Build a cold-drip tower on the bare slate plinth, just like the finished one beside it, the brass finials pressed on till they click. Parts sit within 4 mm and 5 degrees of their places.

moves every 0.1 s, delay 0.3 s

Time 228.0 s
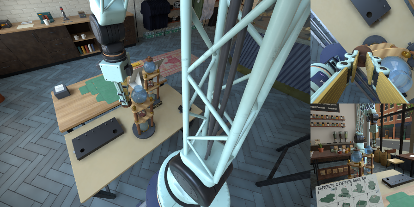C549 R462611358498600499515501599019e514442294

R519472532
R518483530
R514500524
R510515517
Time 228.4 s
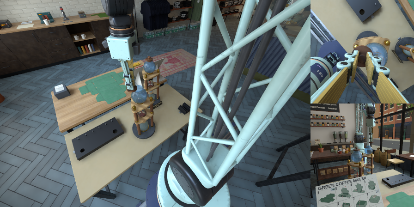C549 R470596371498600499515502599019e521441291

R505522510
R502520504
R500512501
hold
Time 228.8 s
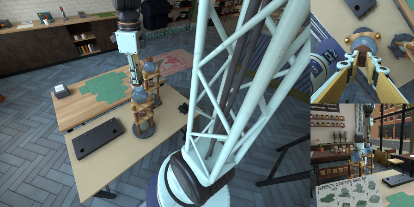C549 R475600378499600499515502599019e519442297

R500500500
hold
hold
R500501500
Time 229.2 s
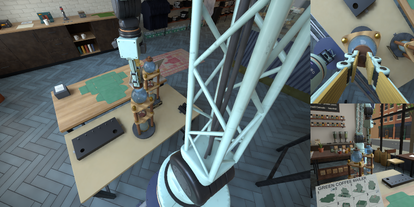C549 R475603378500600500515500599019e518442299

R500502500
R500503500
R500504500
R500505500
R500505500
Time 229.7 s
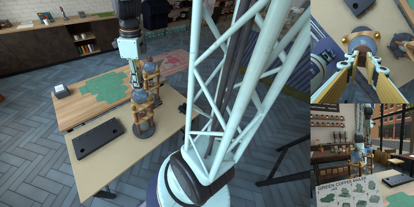C549 R475603378500600500515500599019e518442299

R500505500
R500505500
R500505500
R500505500
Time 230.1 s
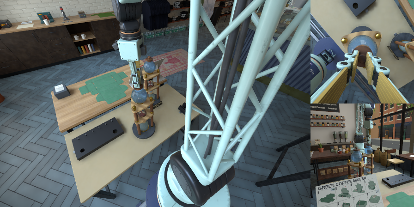C549 R475605378500600500515500599019e517443301

hold
R500500500
hold
hold
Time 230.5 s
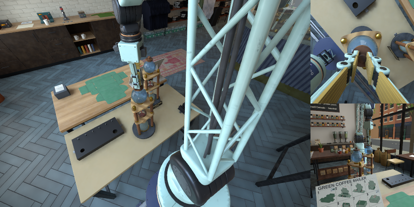C549 R475607379500600500515500599019e517443302

hold
hold
hold
R500500500500500500518
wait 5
